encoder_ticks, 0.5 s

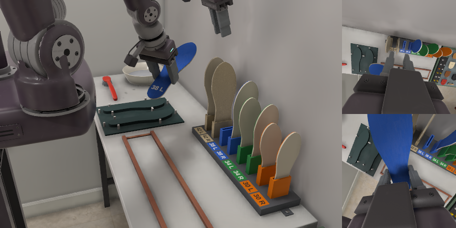R joints -34 -14 60 102 24 6 -27, 363 27 255, 34 28 -90, 62 -78 -1, 51. L joints -23 36 -14 97 -10 45 28, 532 21 374, 30 0 -95, 0 -100 0, 28. Torso joints 804. Base. Camera 69 -830 598, 30 84 -46, 94 -34 0
1660,1887,2730,3210,2316,2122,1742,51,1790,2455,1890,3155,1940,2561,2370,28,804,0,0,2048

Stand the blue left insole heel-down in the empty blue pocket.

1786,1847,2866,3156,3086,2194,781,46,1789,2454,1893,3153,1939,2562,2371,28,804,0,0,2048
